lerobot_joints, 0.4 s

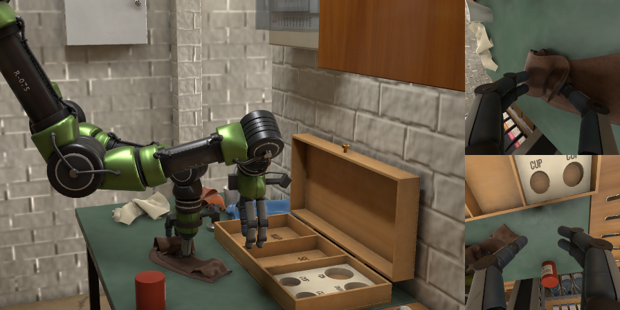R joints 16 19 86 42 -107 93, 571 -291 138, 0 0 -100, -12 -99 0, 48, tips 0 -33 145, 12 32 147, -12 32 147. L joints -40 26 57 -1 -84 133, 485 -31 40, -3 66 -75, 3 -75 -67, 42, tips 0 30 146, 12 -29 146, -12 -29 146. Torso joints 711. Base. Camera 109 -1396 586, 35 91 -23, 93 -36 0
{"right_j1.pos": 16.1, "right_j2.pos": 19.3, "right_j3.pos": 85.6, "right_j4.pos": 41.6, "right_j5.pos": -107.4, "right_j6.pos": 92.6, "right_grip.pos": 38, "right_thumb_x.pos": 0.0, "right_thumb_y.pos": -32.8, "right_thumb_z.pos": 145.4, "right_index_x.pos": 11.5, "right_index_y.pos": 32.0, "right_index_z.pos": 146.7, "right_middle_x.pos": -11.5, "right_middle_y.pos": 32.1, "right_middle_z.pos": 146.7, "left_j1.pos": -40.5, "left_j2.pos": 26.0, "left_j3.pos": 57.2, "left_j4.pos": -1.2, "left_j5.pos": -84.3, "left_j6.pos": 132.7, "left_grip.pos": 33, "left_thumb_x.pos": 0.0, "left_thumb_y.pos": 30.3, "left_thumb_z.pos": 145.6, "left_index_x.pos": 11.5, "left_index_y.pos": -29.0, "left_index_z.pos": 146.5, "left_middle_x.pos": -11.5, "left_middle_y.pos": -29.1, "left_middle_z.pos": 146.4, "t1.pos": 711.0, "forward.pos": 0.0, "left.pos": 0.0, "turn_left.pos": 0.0}

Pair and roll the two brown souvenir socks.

{"right_j1.pos": 16.1, "right_j2.pos": 19.3, "right_j3.pos": 85.6, "right_j4.pos": 41.6, "right_j5.pos": -107.4, "right_j6.pos": 92.6, "right_grip.pos": 38, "right_thumb_x.pos": 0.0, "right_thumb_y.pos": -32.9, "right_thumb_z.pos": 145.3, "right_index_x.pos": 11.5, "right_index_y.pos": 31.6, "right_index_z.pos": 146.6, "right_middle_x.pos": -11.5, "right_middle_y.pos": 32.2, "right_middle_z.pos": 146.7, "left_j1.pos": -40.1, "left_j2.pos": 25.3, "left_j3.pos": 58.8, "left_j4.pos": -1.2, "left_j5.pos": -85.2, "left_j6.pos": 132.4, "left_grip.pos": 34, "left_thumb_x.pos": 0.0, "left_thumb_y.pos": 30.8, "left_thumb_z.pos": 145.5, "left_index_x.pos": 11.5, "left_index_y.pos": -29.1, "left_index_z.pos": 146.4, "left_middle_x.pos": -11.5, "left_middle_y.pos": -29.2, "left_middle_z.pos": 146.5, "t1.pos": 711.0, "forward.pos": 0.0, "left.pos": -0.1, "turn_left.pos": 0.0}
